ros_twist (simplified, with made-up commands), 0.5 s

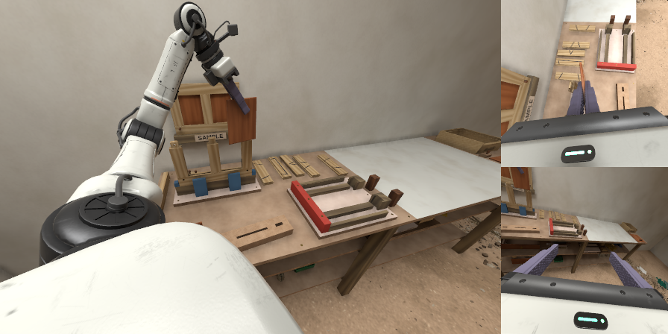R 375 -335 419, 65 66 -38, 75 -64 18, 128. L 421 578 400, 55 -3 -84, -7 -100 -1, 5. Base. Head 57 33. Camera 119 75 546, 46 70 -55, 84 -55 0

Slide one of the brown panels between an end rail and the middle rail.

right_twist: {linear: {x: 0.000, y: 0.000, z: 0.000}, angular: {x: 0.00, y: 0.00, z: 0.00}}
right_gripper: {position: 0.128}
left_twist: {linear: {x: -0.016, y: 0.087, z: 0.053}, angular: {x: -0.03, y: 0.02, z: -0.29}}
left_gripper: {position: 0.000}
cmd_vel: {linear: {x: 0.000, y: 0.000}, angular: {z: 0.000}}
head: {pan: 0.00, tilt: 0.00}
